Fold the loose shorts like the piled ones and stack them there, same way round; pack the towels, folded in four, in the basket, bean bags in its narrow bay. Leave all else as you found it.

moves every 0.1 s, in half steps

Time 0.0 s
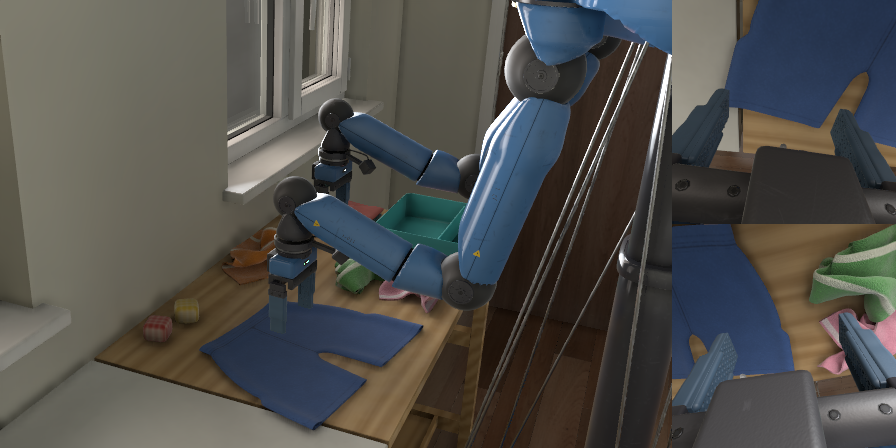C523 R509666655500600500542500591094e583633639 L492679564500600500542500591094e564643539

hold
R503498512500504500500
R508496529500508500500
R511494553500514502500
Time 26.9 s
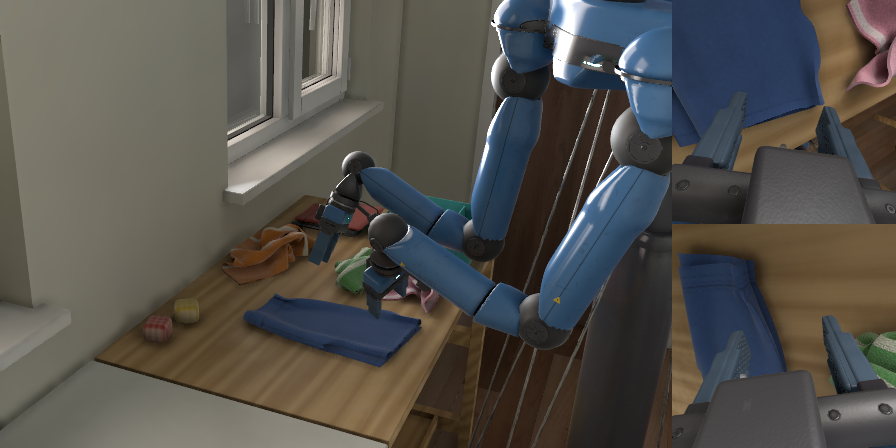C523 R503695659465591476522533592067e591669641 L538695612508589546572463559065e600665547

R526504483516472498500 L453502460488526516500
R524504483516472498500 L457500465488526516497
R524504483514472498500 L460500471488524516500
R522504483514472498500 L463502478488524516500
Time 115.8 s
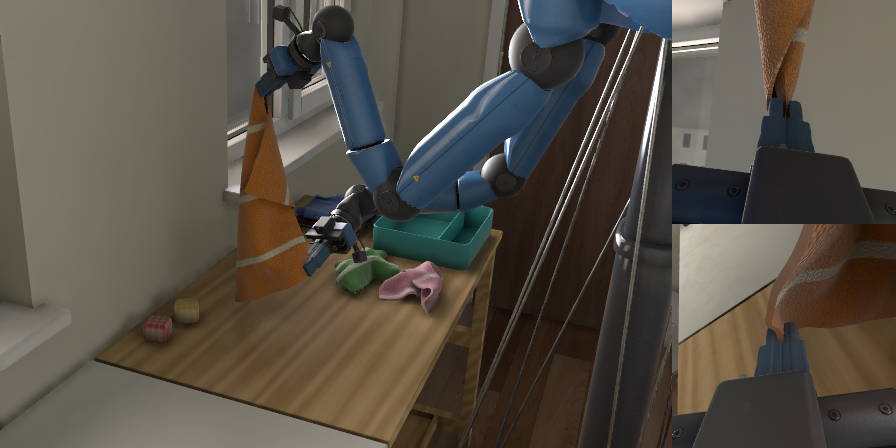C523 R496681617450539423425526561003e603637655 L471591634443563552428492431004e538623584

R528474466489500489500 L485502512498498498500
R528474468488500485500 L485500512498496498500
R528472468488498485500 L488500514498496496500
R526470468486498486500 L488502514
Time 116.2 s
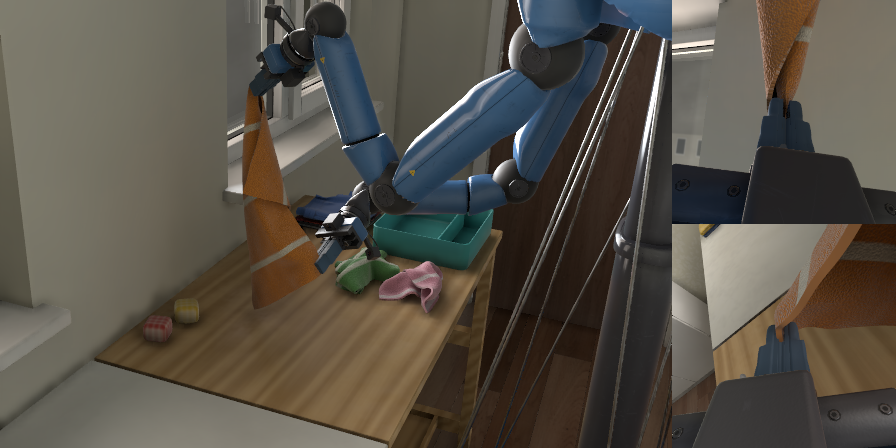C523 R503675610454537419428538558003e608639654 L468591637443566550429492430004e537621586

R526468470486500486500 L486502514498498498500
R526466470488500485500 L485502512498496498500
R526462470488500485500 L487502512498496496500
R527460472486500486500 L487502512
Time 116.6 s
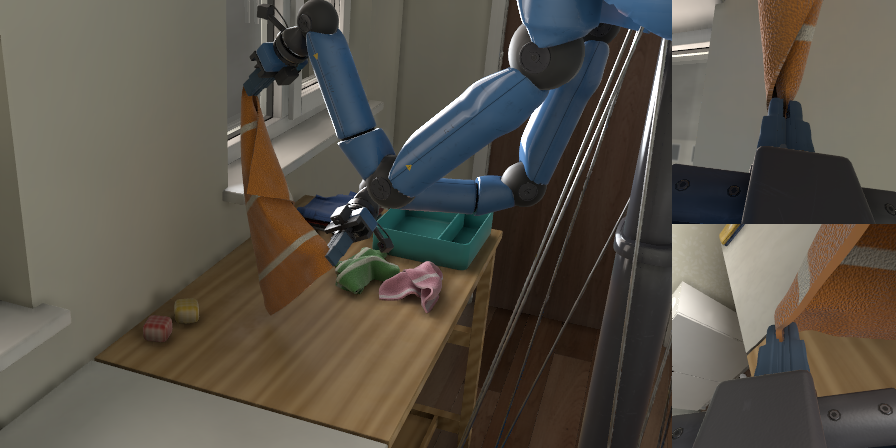C523 R507668604458535417433549555003e613641652 L465592639443567547430492429004e535619588

R525458475486500486500 L487502512500498498500
R525458475486498486500 L485504512498496496500
R525458477488498487500 L485504512
R520464481491500489500 L489502509500498498500
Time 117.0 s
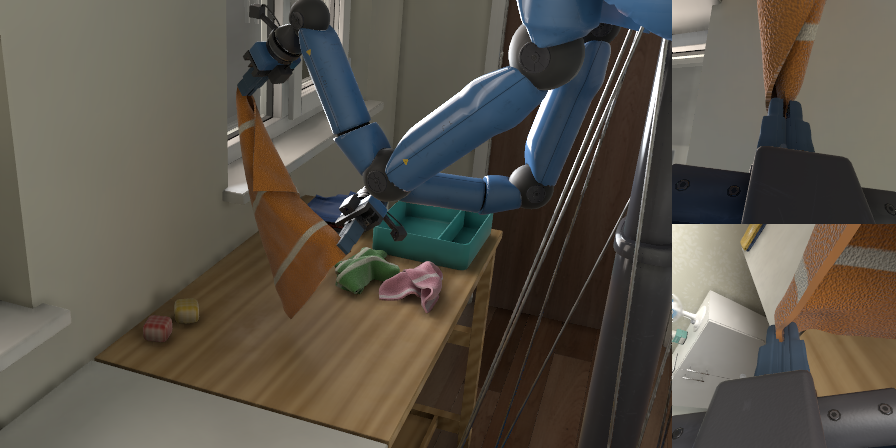C523 R514658598462531413439563549003e616641652 L461593642444570545431492428004e534616590

R515474488493500491500 L493500507500498498500
R507486493
R502496498498500498500 L500500500
hold
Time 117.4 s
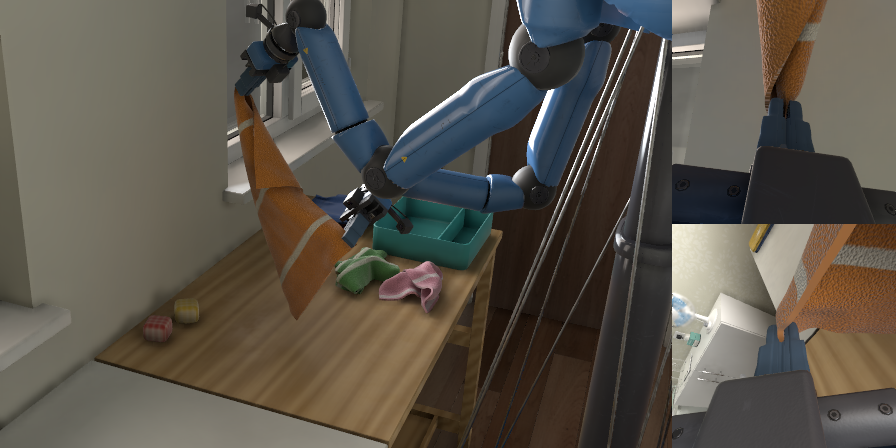C523 R516655596463529412442567547003e617642652 L460593643445570545432493427004e533616591

hold
hold
hold
hold
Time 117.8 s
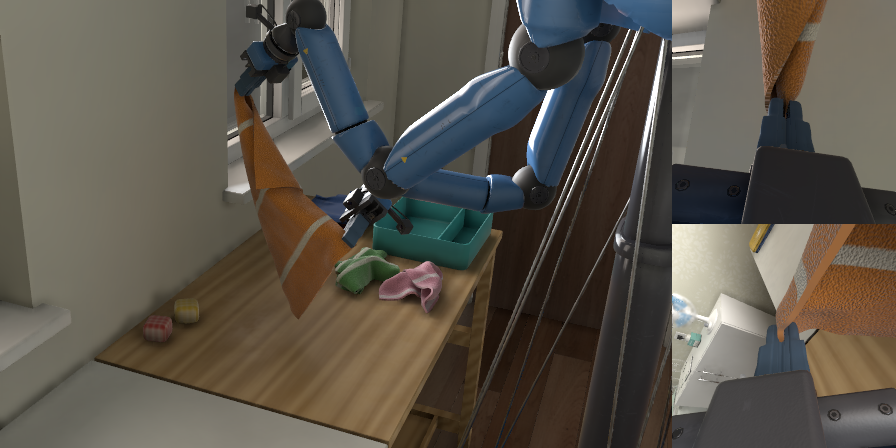C523 R516655596463529412442567547003e617642652 L460593643445570545432493427004e533616591

hold
hold
hold
hold
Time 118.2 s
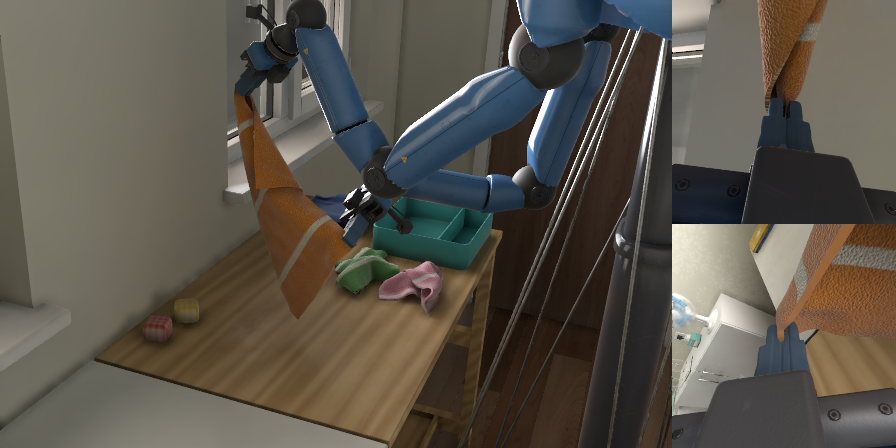C523 R516655596463529412442567547003e617642652 L460593643445570545432493427004e533616591

hold
hold
hold
hold
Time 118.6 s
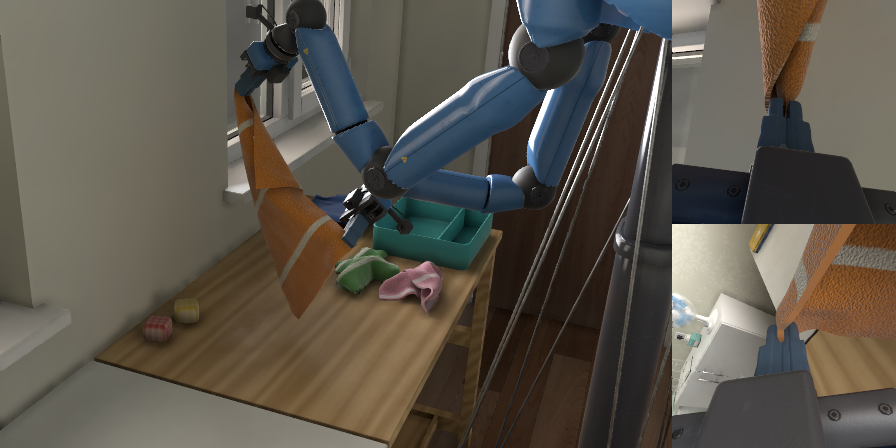C523 R516655596463529412442567547003e617642652 L460593643445570545432493427004e533616591

hold
R509494507499496496500 L489504495498498500500
R516490514499494492500 L479510491
R521486524498492488500 L468516486498496498500
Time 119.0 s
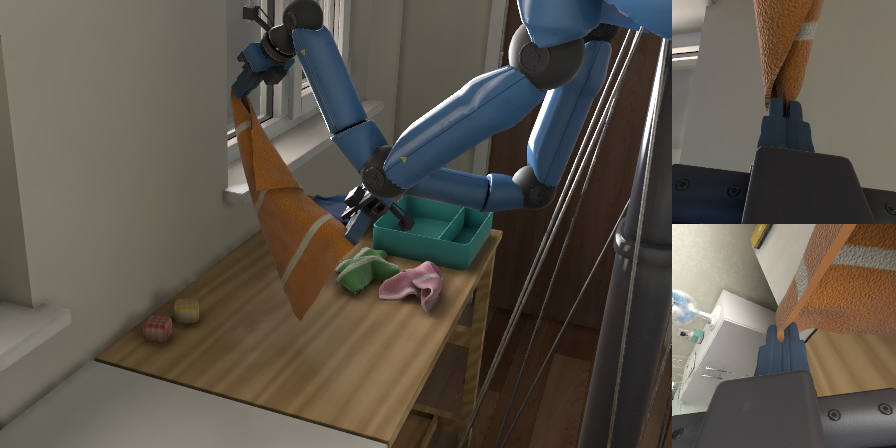C523 R517654598465530411443568545003e617642652 L458594642445571544432492427004e533615590

R526482529498490486500 L460522483498492496500
R526480533500488486500 L457524479498490496500
R526480533500488484500 L461524477498490496500
R524480531498488484500 L465524476498492496500
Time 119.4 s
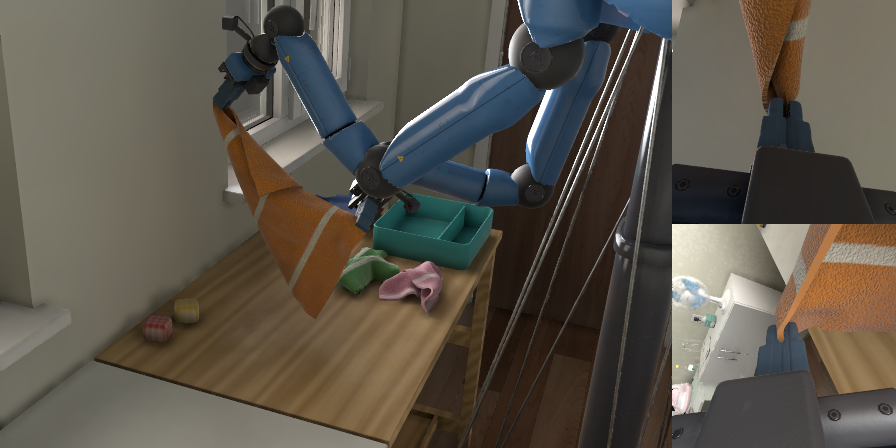C523 R523650605476533409447574541003e616641654 L449600638444574539436492423004e530614588

R522480531498488484500 L467522476498492496500
R520482532500488484500 L470524474498492496500
R518484530502490486500 L474524471498492498500
R516484528507492491500 L480524468498492496500
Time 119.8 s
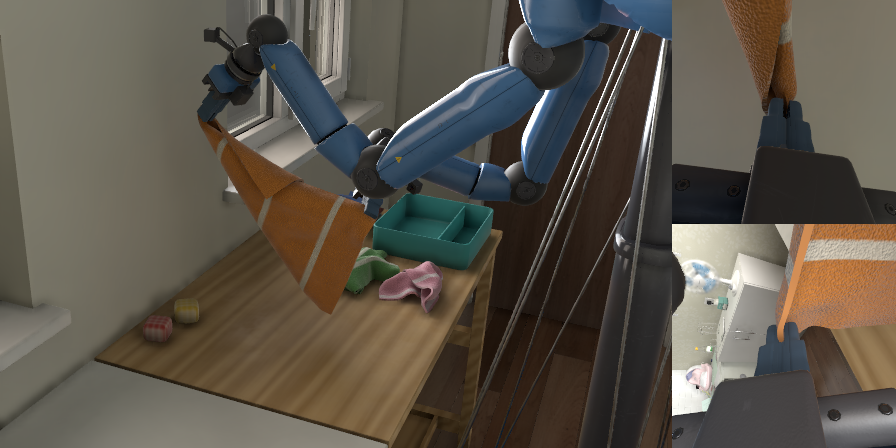C523 R527646611486535407452580537003e613640656 L443605633445576535440492421004e528614585

R514484529514494496500 L484524468498492496500
R512486531521498503500 L488526465497492494500
R510486529527500509500 L490526465495492495500
R508486529532502510500 L490526465495492495500
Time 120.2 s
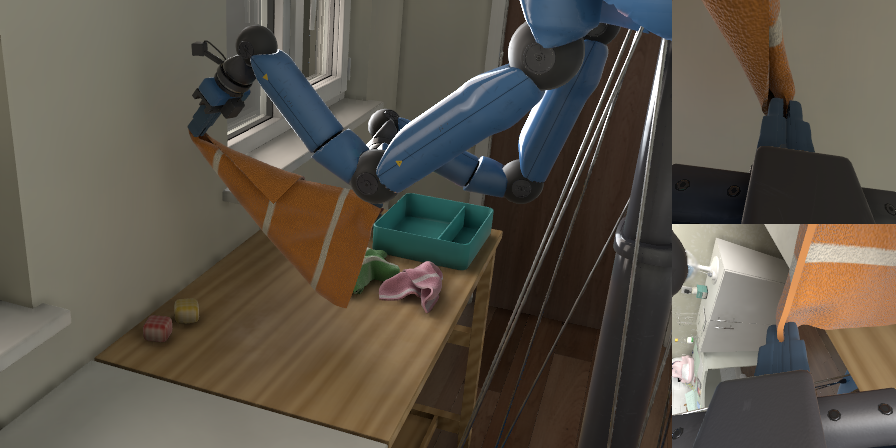C523 R530643618489546412451574546003e611640656 L439611626446579530444493418004e528615582

R504486532532502510500 L491526463497492494500
R500488532532502512500 L493526463497492492500
R498488531532502512500 L493528463495492493500
R496488529530504514500 L495528462495492495500
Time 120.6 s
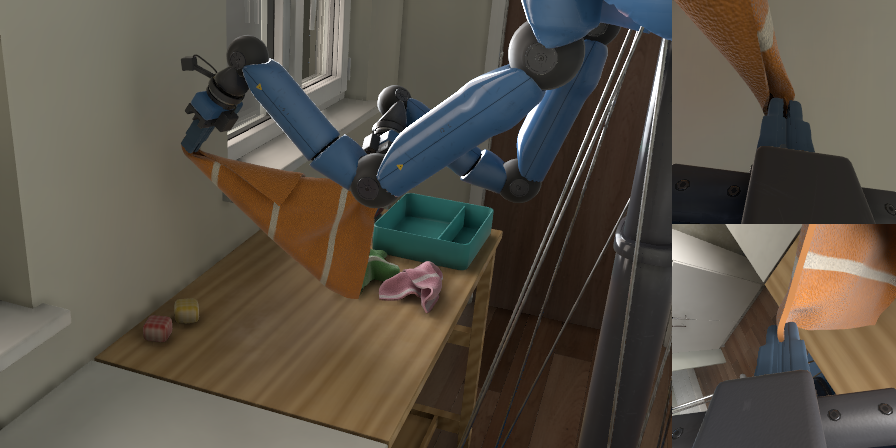C523 R530640625482565426447557562003e610640657 L438617618449582525448493415004e527616579

R496488529531506518500 L497526464497494494500
R498490529531506518500 L497522464497494494500
R496490529529506519500 L497520464497492494500
R493492527529506519500 L500520468495492495500
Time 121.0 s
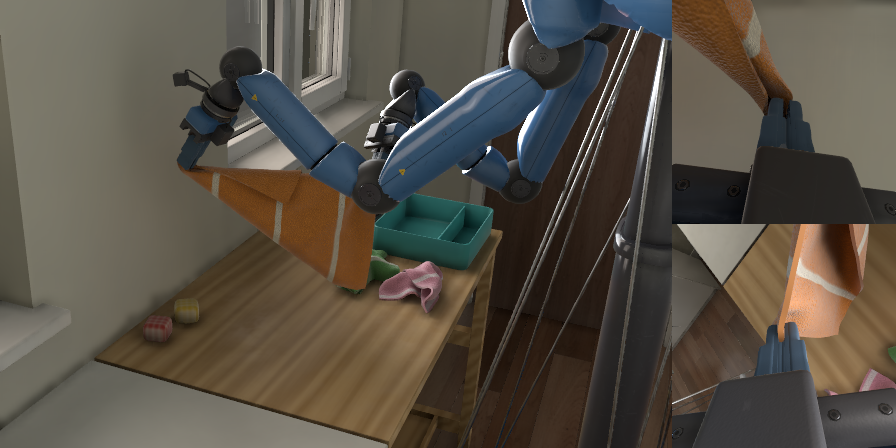C523 R529638632469577445443531576003e611640656 L437623609452586520452493413004e528617576

R495494525533504518500 L500520468495492495500
R495494523534504516500 L502518467498494496500
R493496521534504514500 L504518467500494498500
R493496521534504512500 L506516469498494498500
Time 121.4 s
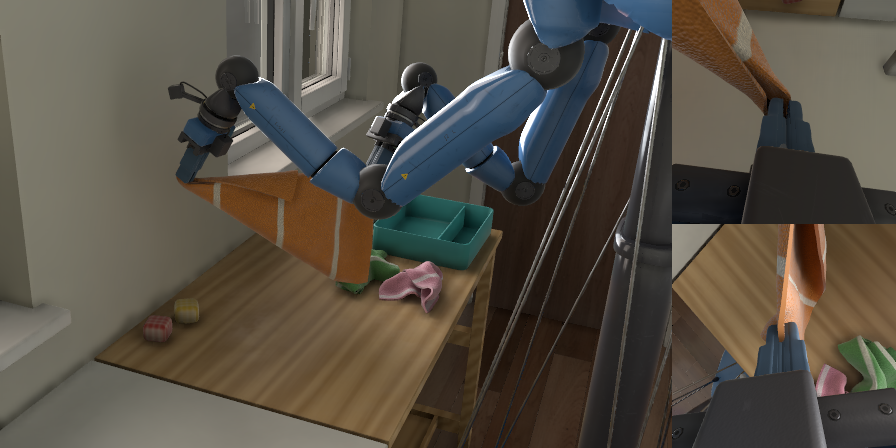C523 R527637638457584466444505583003e612640654 L438628602455588516455494411004e529619573

R493494523534502510500 L508514469498494498500
R491494523533502508500 L510514468498494498500
R489496524535502506500 L512516468498494498500
R487496522535502506500 L514514466498494498500
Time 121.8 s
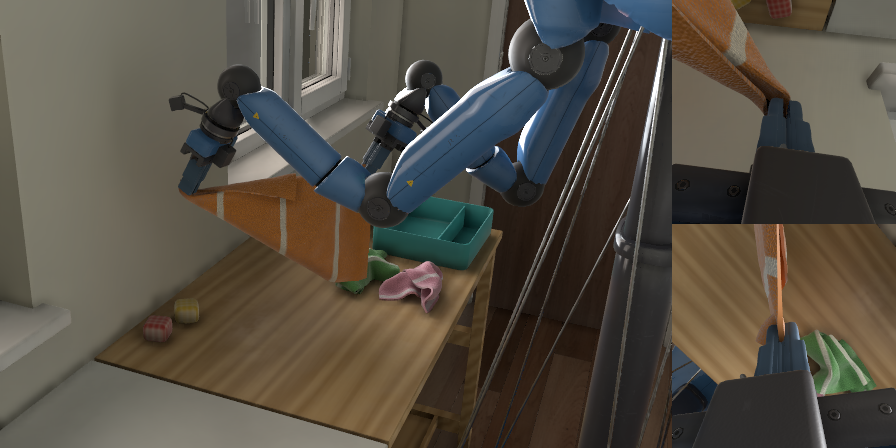C523 R525636642452587486445483582003e610640651 L440630596456589514458494410004e531622570

R487496522535502504500 L514512466498494496500
R486498520535504504500 L516510468498494496500
R486498518533504506500 L518510469498492498500
R488498516525502507500 L517510476498494498500
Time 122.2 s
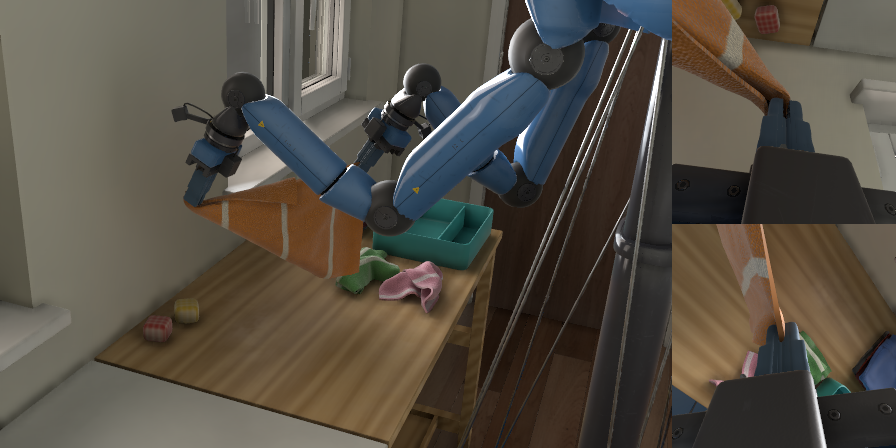C523 R521635646449586509448461576003e609639649 L444633589458590511461494408004e534624567

R491500511519500506500 L512504484
R495500507511500505500 L505502491500498500500
hold
hold
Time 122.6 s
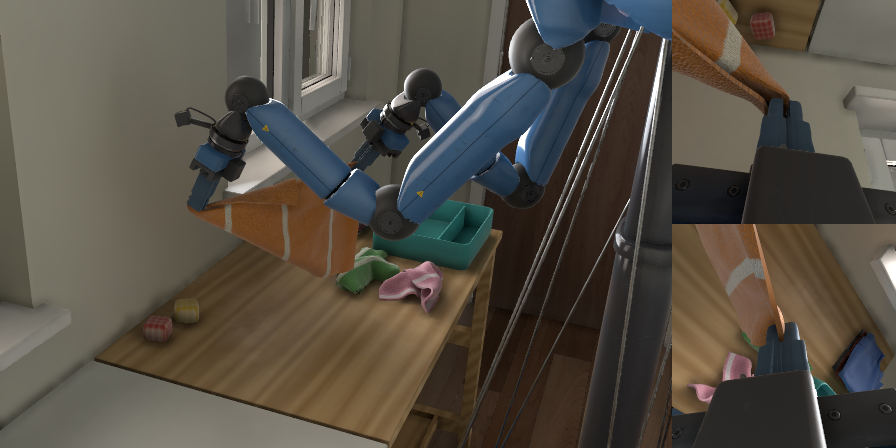C523 R520635649446582519450451571003e610640648 L446635586459591511463494407004e535625566

L500498500
hold
hold
hold
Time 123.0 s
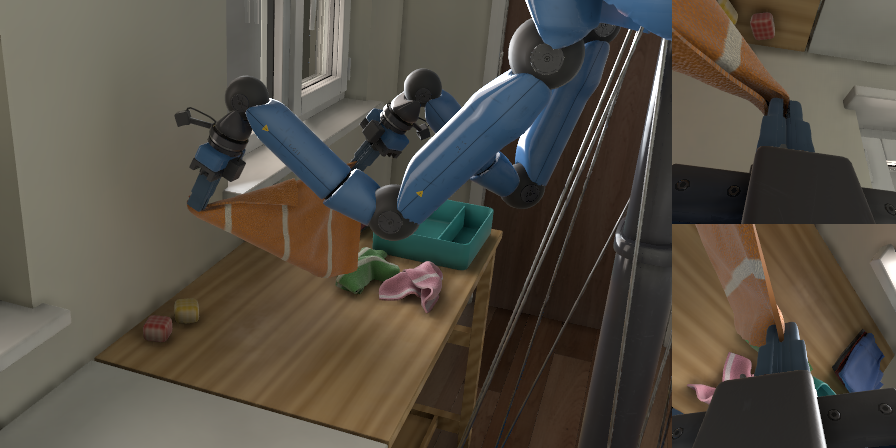C523 R520635649446582519450451571003e610640648 L446635587459591511463494407004e535625566

hold
hold
hold
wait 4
R498488500502500502500 L500506500
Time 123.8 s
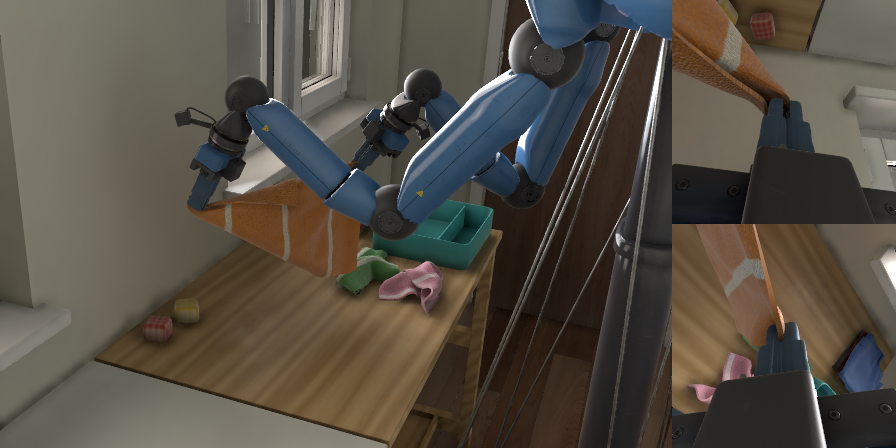C523 R520635649446582519450451571003e610640648 L446635587459591511463494407004e535625566

R494472501504500503500 L500516500498500498500
R490456499505502507500 L500526502
R486446500507502509500 L499532506500500498500
R484440500509502509500 L501534508500500498500
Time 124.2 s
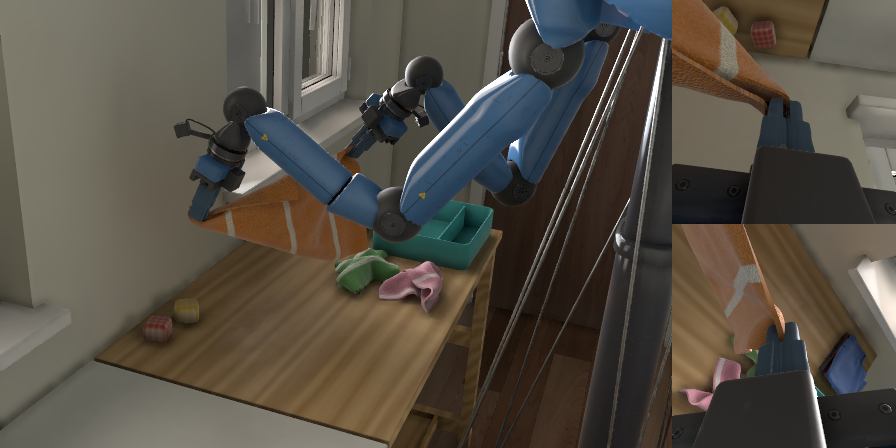C523 R517624649442578523454445569003e605638646 L446641588461592510462494408004e536626566

R484440498509502509500 L503532508500500498500
R482444498509502509500 L505532507499500496500
R482446498509502511500 L505532509498502496500
R479448497507502511500 L505532509498502498500
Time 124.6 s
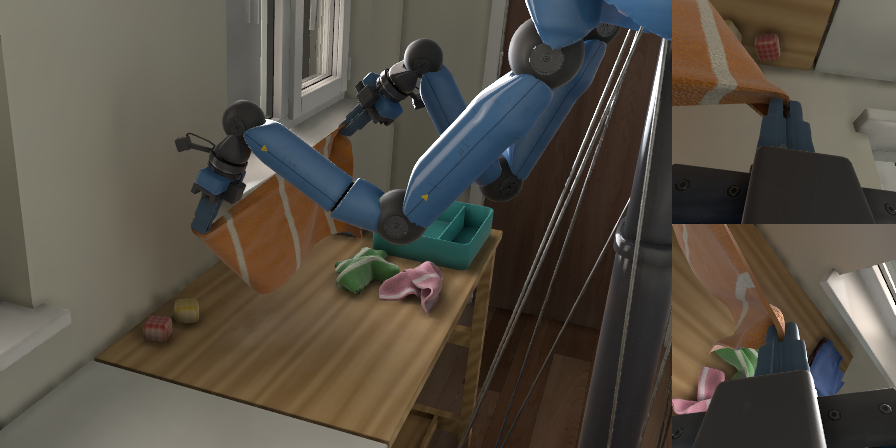C523 R513612648437572529459438566003e597634643 L447648590464593510461495408004e538628567

R479450497509502509500 L505532509500502498500
R477450497509502509500 L507530511500502498500
R477452493509502511500 L508530513498504500500
R475452491509502511500 L510530515498504500500
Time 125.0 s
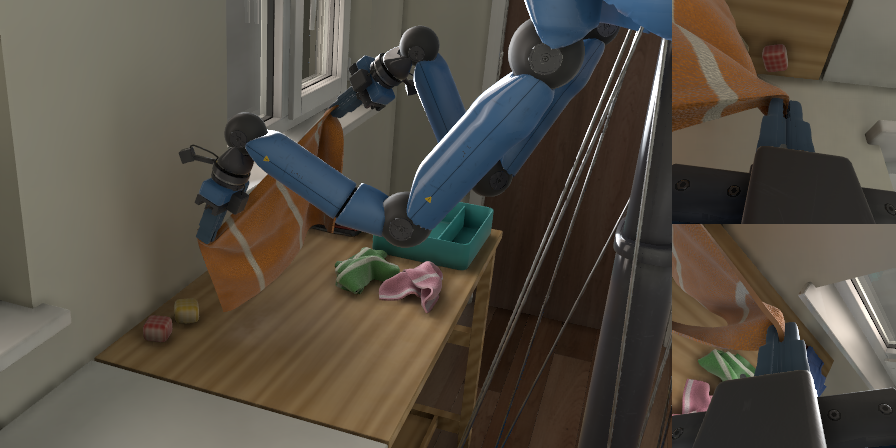C523 R507602646433566534463431562003e590630639 L449654593466593511458495409004e540629567

R472452489509502511500 L512530515500504500500
R470454490509502511500 L514530516500504500500
R470454488509502511500 L516532518498504498500
R468456486507502511500 L517532520498504498500
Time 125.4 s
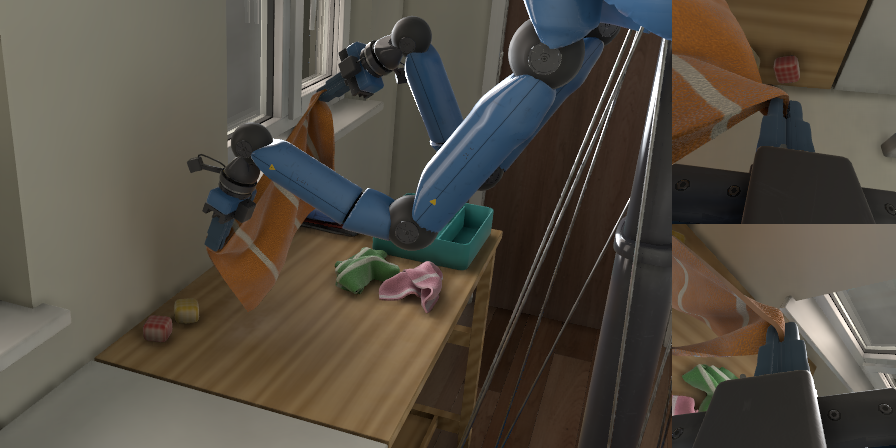C523 R501595644430560539468425558003e584626635 L452659597467594513455496411004e544631568

R468458484508502513500 L517530522
R474464487507502511500 L514526516498502500500
R483472492505502509500 L511522511498502500500
R492480497 L507516505
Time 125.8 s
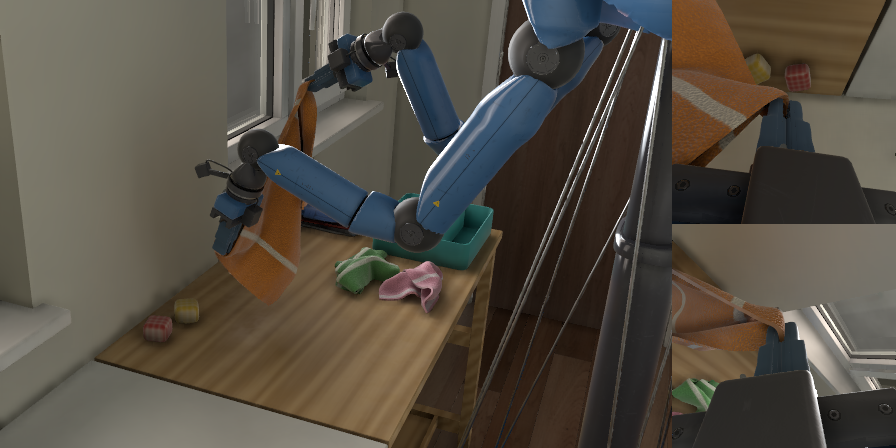C523 R495589641428554542473421555003e580622632 L455663602468594514453497412004e546632569

L502510500498500500500
R502490502501500504500 L499508496
R502490502 L499508494498500500500
hold
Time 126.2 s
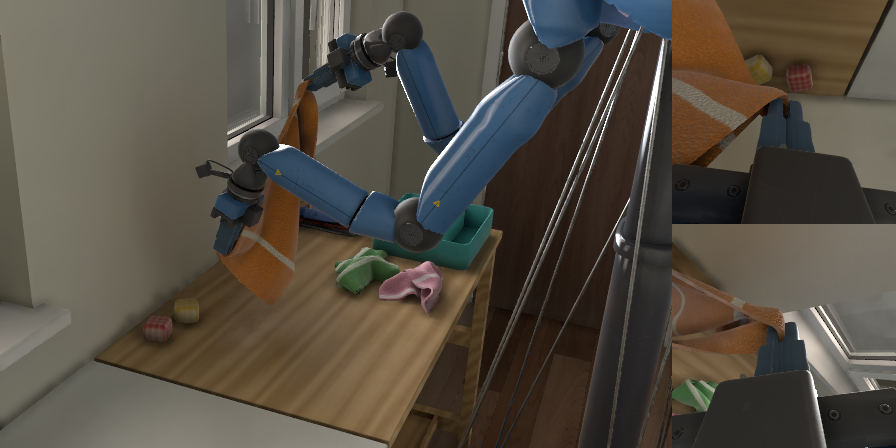C523 R494588640427554542472421554003e580622632 L455663602468594514453497412004e546632569

hold
L499510496
hold
hold
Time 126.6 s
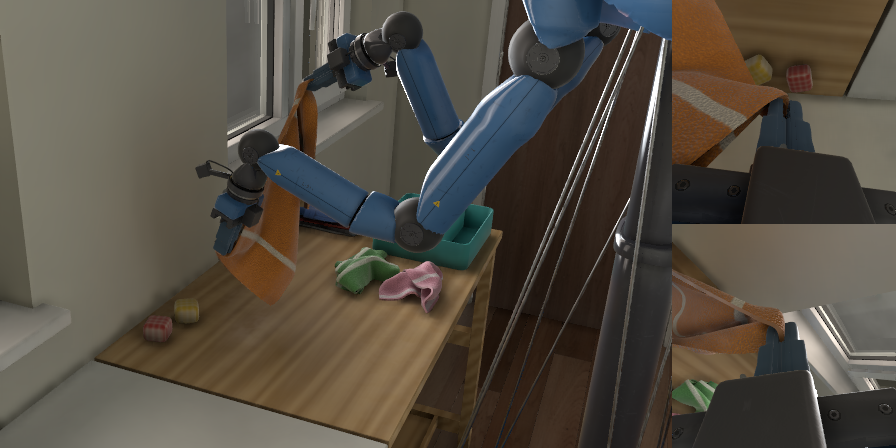C523 R494588640427554542472421554003e580622632 L455663602468594514453497412004e546632569

hold
hold
hold
hold
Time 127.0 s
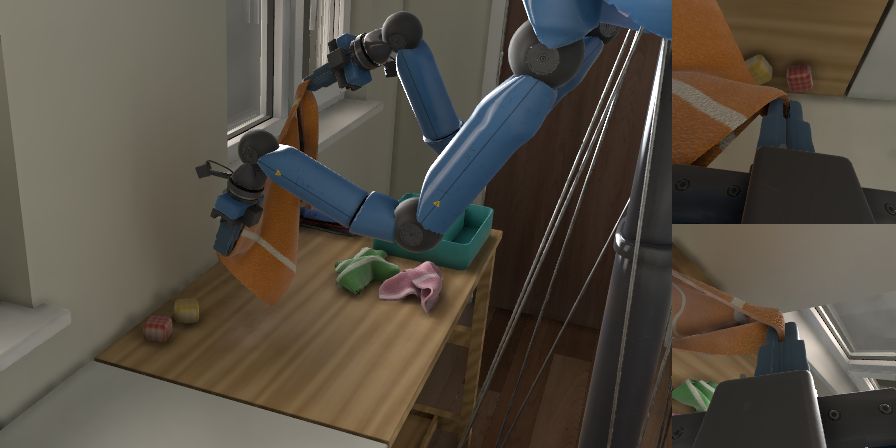C523 R494589640427554542472421554003e580622632 L455663602468594514453497412004e546632569

hold
hold
hold
hold
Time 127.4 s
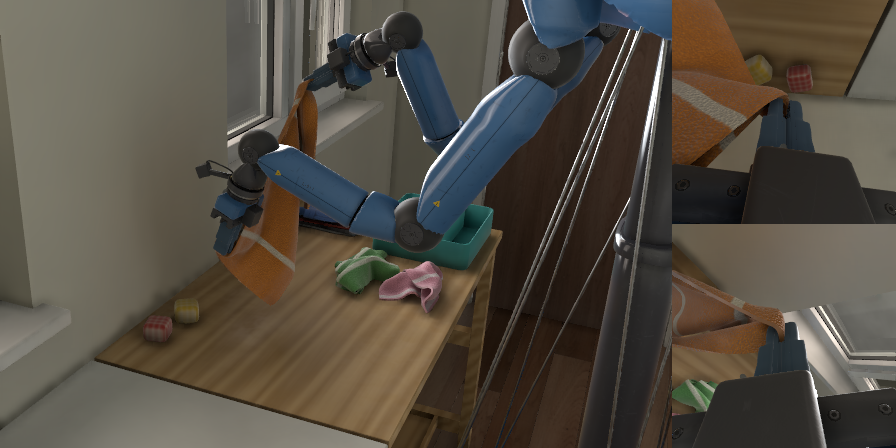C523 R494589640427554542472421554003e580622632 L455663602468594514453497412004e546632569

hold
hold
hold
hold
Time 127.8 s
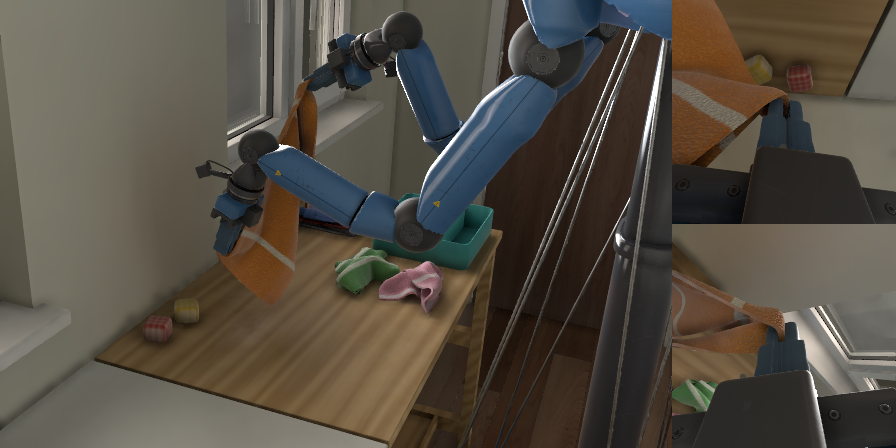C523 R494589640427554542472421554003e580622632 L455663602468594514453497412004e546632569

hold
hold
hold
hold
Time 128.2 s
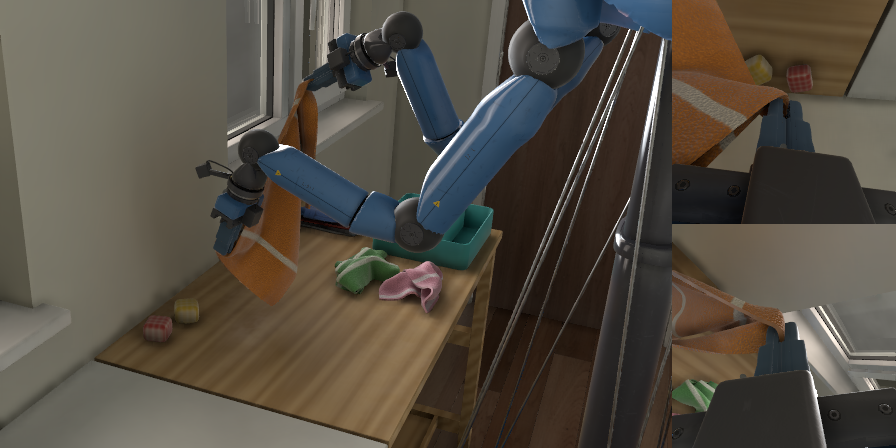C523 R494589640427554542472421554003e580622632 L455663602468594514453497412004e546632569

hold
hold
hold
hold
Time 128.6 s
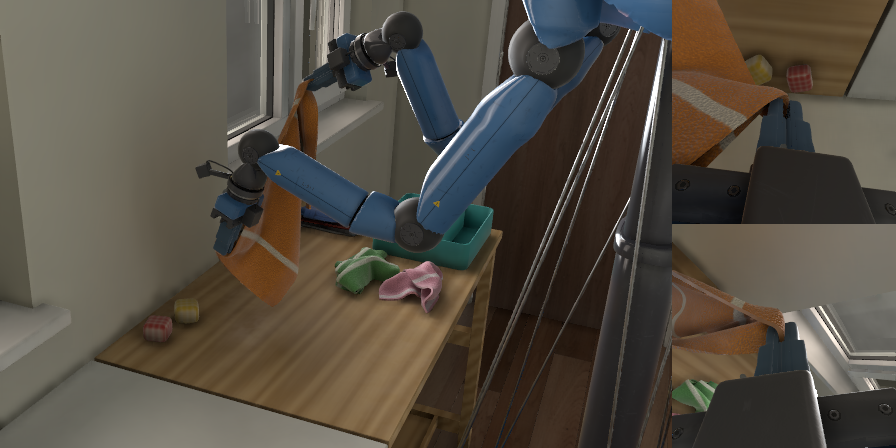C523 R494589640427554542472421554003e580622632 L455663602468594514453497412004e546632569

hold
hold
hold
hold
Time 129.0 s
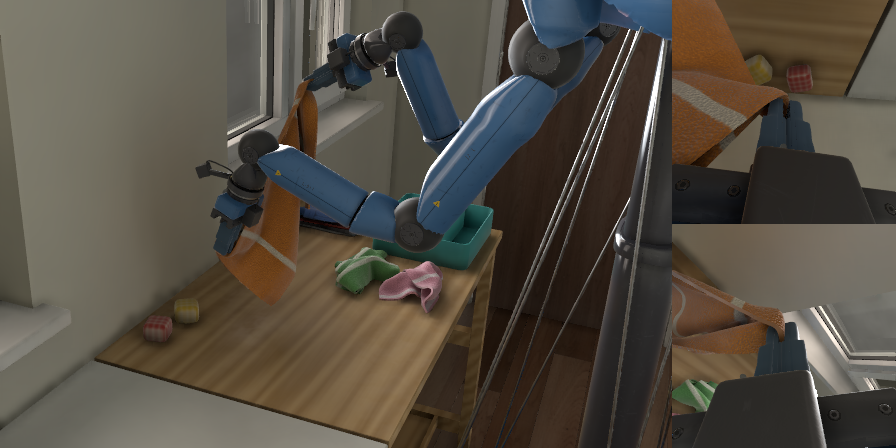C523 R494589640427554542472421554003e580622632 L455663602468594514453497412004e546632569

hold
hold
R511500507498500502500 L493502491
R520512512496500499500 L488494483498498502500
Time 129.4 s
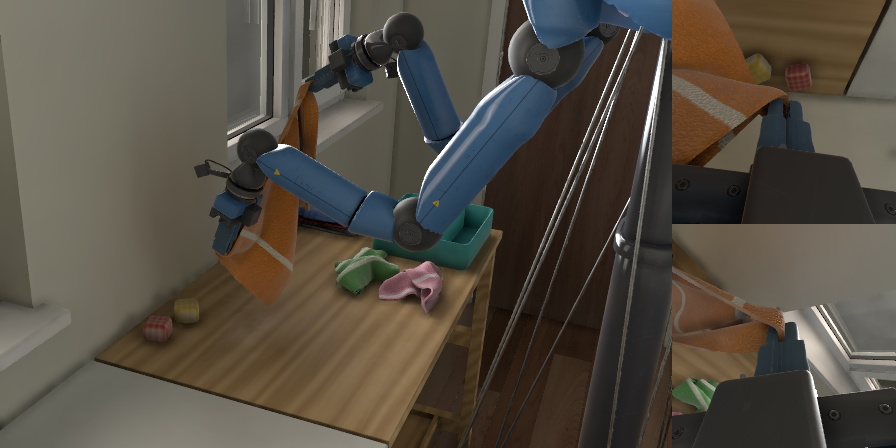C523 R495589641427555542472421555003e580623632 L455663601468594514453497412004e546632569

R526526517491500495500 L483484478498496502500
R533536520489500493500 L479476476499496504500
R535542520489498491500 L477474477499496504500
R535546518489498489500 L479472476499496504500
